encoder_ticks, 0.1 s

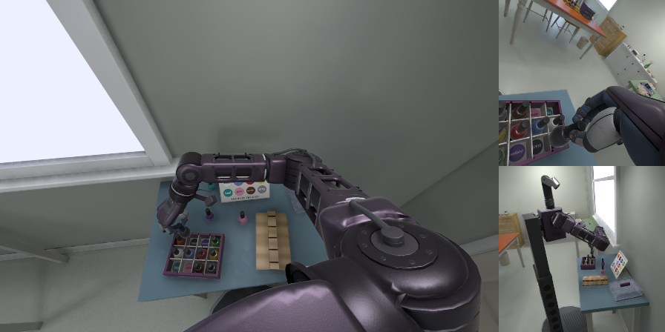R joints 51 26 -70 103 78 -68 -38, 379 53 181, 0 0 -100, -25 97 0, 9, tips 13 29 104, 20 51 105, 5 51 105, -8 34 48, -18 34 43. Torso joints 806. Base. Camera 116 -37 719, 54 -27 -80, -46 -89 0
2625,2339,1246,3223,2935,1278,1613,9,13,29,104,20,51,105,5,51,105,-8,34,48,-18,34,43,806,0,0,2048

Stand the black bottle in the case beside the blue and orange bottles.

2606,2341,1238,3208,2929,1291,1587,0,14,39,101,19,46,104,5,47,103,-8,35,47,-18,35,42,806,0,0,2048
